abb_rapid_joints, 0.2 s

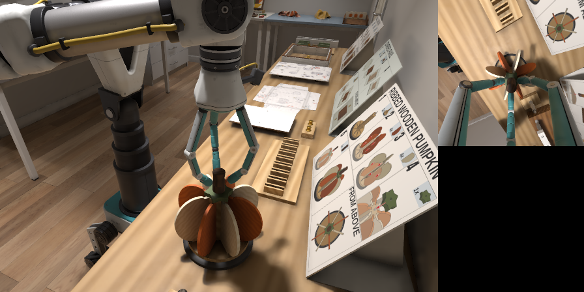R joints 106 58 -90 88 -85 99 -98, 563 -310 978, 0 0 -100, 62 -78 0, 33, tips 0 -23 199, 20 11 199, -20 12 199. Torso joints 281. Camera 757 -675 1303, -40 75 -53, 88 48 1
MoveAbsJ [106.2,58.2,-89.9,88.2,-84.7,99.3,-98.2], vmax, fine, tool0;
g_MoveTo 33.0;
Set_thumb [0.0,-22.8,199.1];
Set_index [19.5,11.3,198.8];
Set_middle [-20.2,11.6,199.4];
Set_torso [280.8];

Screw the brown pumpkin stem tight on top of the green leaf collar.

MoveAbsJ [105.5,58.1,-89.0,88.0,-85.0,99.8,-137.2], vmax, fine, tool0;
g_MoveTo 32.7;
Set_thumb [0.0,-23.3,199.2];
Set_index [19.7,11.3,198.8];
Set_middle [-20.4,11.1,199.3];
